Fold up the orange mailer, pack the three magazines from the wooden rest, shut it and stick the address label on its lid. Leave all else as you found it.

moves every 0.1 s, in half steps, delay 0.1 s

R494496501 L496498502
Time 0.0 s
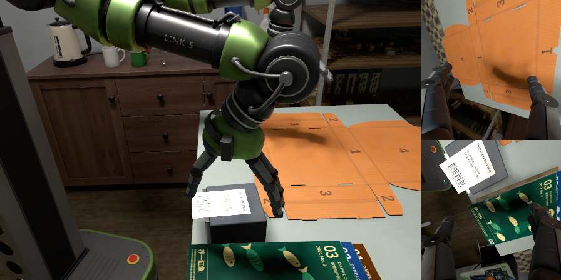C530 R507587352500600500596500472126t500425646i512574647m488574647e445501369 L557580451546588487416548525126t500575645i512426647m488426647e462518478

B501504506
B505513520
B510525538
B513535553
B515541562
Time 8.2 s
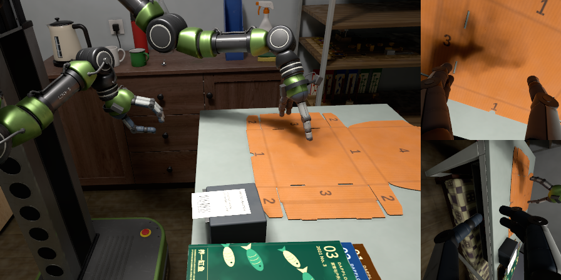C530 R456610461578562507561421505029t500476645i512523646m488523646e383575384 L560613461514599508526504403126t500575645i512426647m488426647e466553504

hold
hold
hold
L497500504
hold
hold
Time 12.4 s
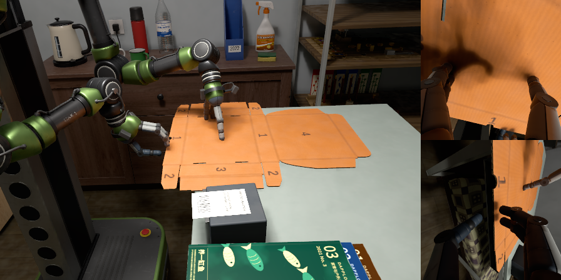C530 R458629461578562507561421505029t500476645i512523646m488523646e381581384 L500627489501600501527501404126t500575645i512426646m488427647e413589525

hold
Lm500504502
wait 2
Li500501501
Lt500491504i500502501
R503502501
hold
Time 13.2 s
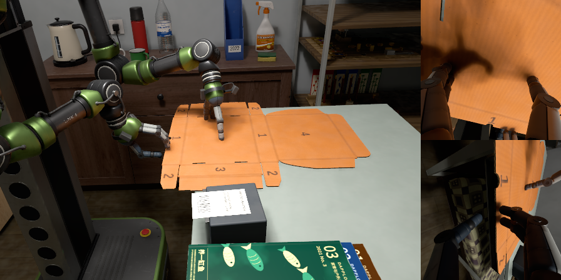C530 R458630461578562507561421505029t500476645i512523646m488523646e381581384 L500627489500600501527501404126t500575645i512425647m488427647e413589525

Lm500504501
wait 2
Lt500491503m500503501
Li500502500
Re502490499 Le497492499
Re502482499 Le496484500
Re502474499 L494518505t500492504i500502501m500503501e494474501
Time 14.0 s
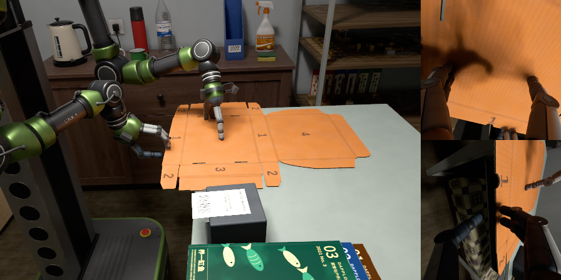C530 R459631461578562507561421505029t500476645i512523646m488523646e381580385 L500627489500600501527501404126t500575645i512426646m488427647e413588525

R500502500e501468502 Li500502501e494468501
Re501464502 Le494464501
Re503458501 Lm500502501e496458500
Re504454503 L495518503t500491503e496452500
Re504450505 Le496448500
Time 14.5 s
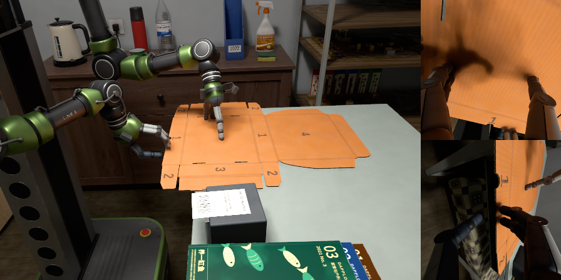C530 R459631461579561507561421505029t500476645i512523646m488523646e381573385 L500627489500600501526501404126t500575646i512427647m488427647e412580525

Re505448506 Lm500501501e497446499
Re505448506 Li500501501e497444499
Re506448508 Le500444500
Re507448510 Le502444499
Re507448510 Le504444498
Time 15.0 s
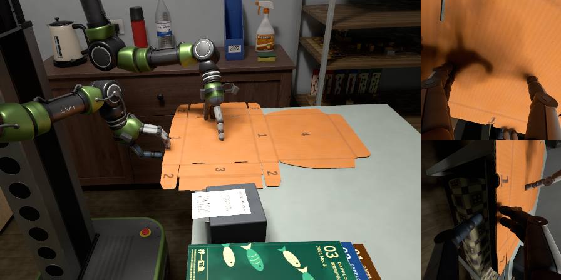C530 R459631461579561507561421505029t500476645i512523646m488523646e382563387 L500627489500600501526501404126t500575646i512426647m488426647e411569525

Re508450512 Le504444498
Re508450512 Le505444497
Re509450514 Le507444497
Re509454514 Li500501500m500501500e509446496
R500498500e508460512 Le509452496
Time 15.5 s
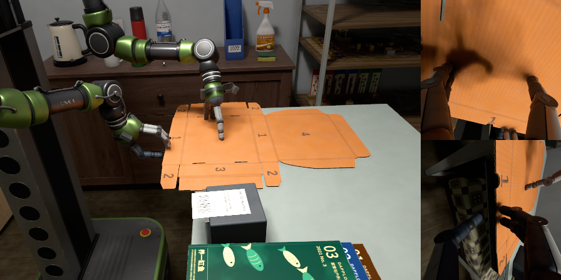C530 R459631461579561507561421505029t500476645i512523646m488523646e384553389 L500627489500600501526501404126t500575646i512426647m488426647e412558525

Re507466510 L494516505e509462496
Re506474508 Lt500493502e507470497
hold
Re504486505 Le505484497
hold
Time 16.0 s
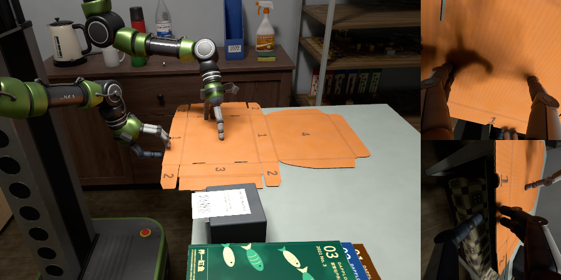C530 R459631461579561507561421505029t500476645i512523646m488523646e385548391 L500627489500600501526501404126t500575645i512426647m488426647e413552525

R501498502
Lt500492503m500501500
hold
hold
R530494497 L493520503t500492504
R555486494t500501500 L493522503
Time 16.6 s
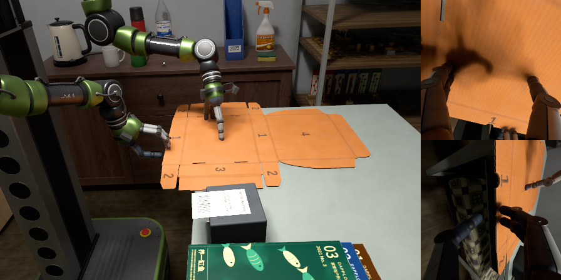C530 R459631461578562507561421505029t500476645i512523646m488523646e385547391 L500627489500600501526501404126t500575645i512426646m488426646e414552525

R557468495499500507500i500499500m500499500 L493524503
R539450497498500514500t500502500i500498500m500498500
R526442499497500521500t500504499i500497499m500497499 Lt500493503
R524442500497500526500t500508497i500494498m500494498
R533446500498500528500t500516494i500491497m500491497
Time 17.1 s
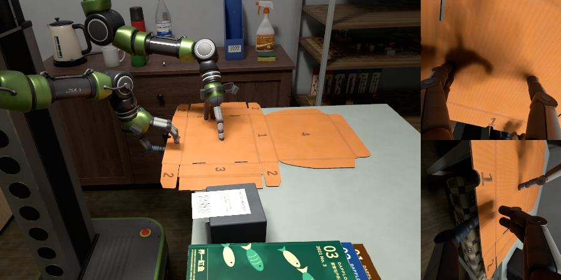C530 R466625460575566507566425506029t500475646i512521646m488521646e382548396 L500627489501600501526500404126t500575646i512426646m488426646e414552525

R543450502498500528500t500519493i500491497m500491497 Li500502501m500502501
R552458502498500528500t500525490i500488496m500488496
R559466503498500525500t500524490i500490497m500490497
R563478503i500492498m500492498 Lt500492503m500501501
R565490503500502509500t500513496i500497500m500497500
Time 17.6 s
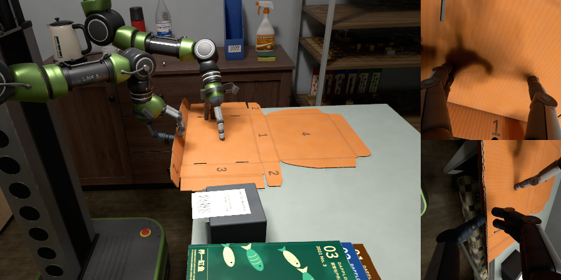C530 R474616460559580506580441508001t500488641i512507642m488507641e388551408 L500627489501600501527501404126t500576646i512426647m488426646e414552524

R563506502t500489506i500513506m500512506 Lm500501501
R558512501t500487506i500516506m500514505
R543514502t500486506i500512504m500512504
R522512501t500487505i500504501m500505501
R489502501t500489504
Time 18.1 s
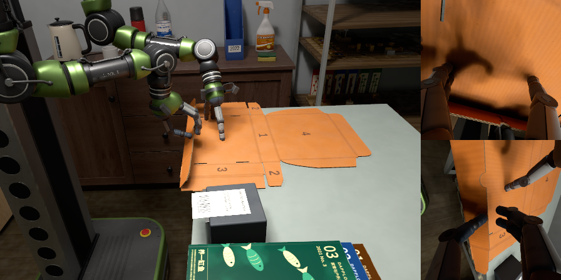C530 R484616460557582505582443507017t500484645i512519647m488518646e395552413 L500627489501600501527501404126t500575646i512426647m488426647e414551524

R459492502499500498500t500488503m500501500
R435496502499500494500 Li500501501
R425506500500498491500t500485502i500502499m500503500
R438520491500496491500i500502500 L490522507
R461520478501494493500t500498499 L490520507
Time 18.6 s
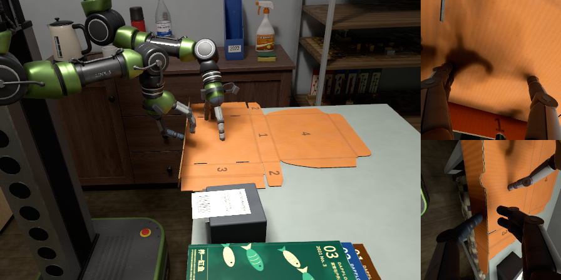C530 R475616460560580505580440507030t500472648i512519647m488519646e387551406 L500627489500600501527501404126t500575646i512426647m488426647e414552524

R481522454498490501500t500506498 Li500501500
R492518431497484508500t500508498i500501500 Lt500491503
R496516407496478515500
R500514392494474520500
R501514380493472523500 Lt500491503
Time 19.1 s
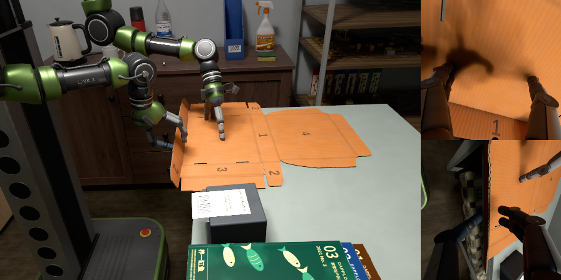C530 R472620449557582510580442516027t500477645i512521647m488521646e379549406 L500627489500600501527501404126t500576645i512426647m488427647e414552524

R503512379492470526500
R502512377492470526500 Lm500500499
R507510384492468526500
R538494416494458516500
R572476455499446503500 Lt500490504
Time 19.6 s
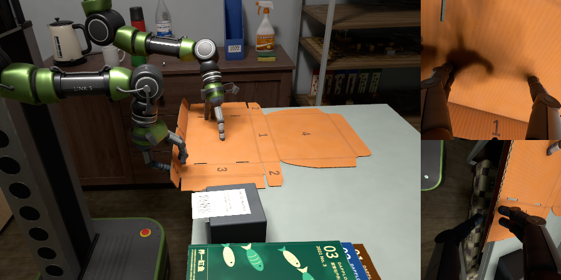C530 R472622427541590516583456533026t500477645i512521647m488521646e379550415 L500627489500600501527501404126t500576645i512426647m488426646e414552524

R593464501504436494500 Lm500500501
R592462532505432491500
R581464559507430490500 Li500501500m500500501
R566468580508432489500t500501500 Lt500490504i500501500
R546476598507436492500 Li500501500
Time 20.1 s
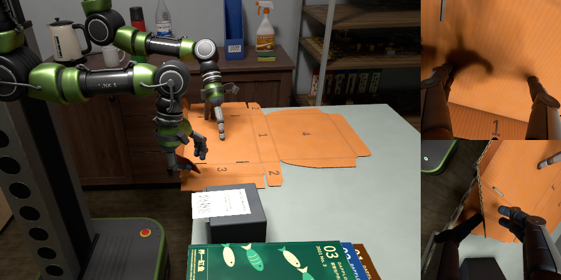C530 R488616427531589535559453566026t500477645i512521647m488521646e397552417 L500627489500600501527501404126t500575645i512426646m488426647e414552525

R527484609506444495500 Li500500501
R502496614504450498500 Lt500490504
R482504612502456499500
R458516604500458500500t500501500 Li500501500
R440524592500458500500
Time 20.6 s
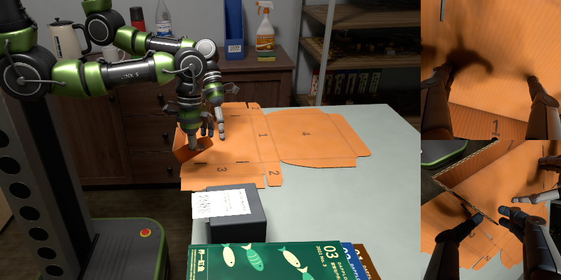C530 R491614449517587547530450581026t500478645i512521647m488521646e403552417 L500627489500600501527501404126t500575645i512426647m488426647e414552524

R420530575502458499500
R414534556502462499500 Lt500490504
R430526535502472499500
R467512513
R517492490504496498500 Lm500501500
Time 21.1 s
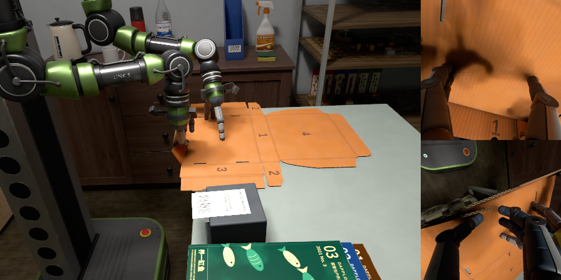C530 R477619461506587550508450586024t500479645i512521647m488521646e396552415 L500627489500600501527501404126t500575646i512426646m488426647e414552525

R561476465508504494500
R585466436510510489500
R583464408510510484500t500499500 L491520504
R556476383508510483500
R534486376508512483500
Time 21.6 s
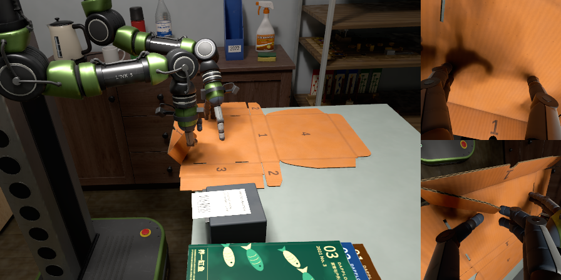C530 R488614452512583554507445583027t500479645i512526648m488521646e399552417 L500627489500600501527501404126t500575645i512426646m488426646e414552525

R537496394509520491500i500492498
R558500426510530498500i500496499
R581500456513538505500
R589504467513540509500
R593504467513540509500 Li500502501m500502501
